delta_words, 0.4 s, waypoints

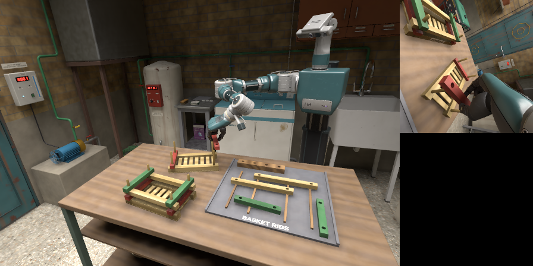R 49 416 936, -6 90 42, -100 -5 -3, 7, tips 15 31 124, 16 63 125, 6 43 66, -9 41 59, -20 38 54. Base. Camera 1427, -2 38 93, 100 6 0

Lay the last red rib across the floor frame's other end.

R left 12 down 10 away 27 tipaway 1 cw 3 close 7t501510497i502489497m500500500r500499500l500501500 B500500500
